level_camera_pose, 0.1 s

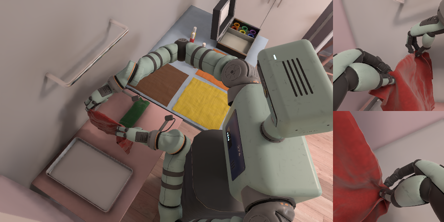R -200 737 436, -53 84 -5, -63 -44 -64, 0, tips 16 44 102, 19 55 104, 4 38 104. L -68 737 350, -49 71 50, 87 44 23, 0, tips 15 -50 101, 18 -61 105, 3 -57 104. Base. Camera 969, 9 86 51, 99 -11 0
R450684359447584495437456436000t500500500i500500500m500500500 L483684337451571550587544523000t500500500i500500500m500500500 B500500500

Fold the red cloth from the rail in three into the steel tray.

Rt500517490i499488496m500493496 Lt502484490i499512497m500504499 B502501530
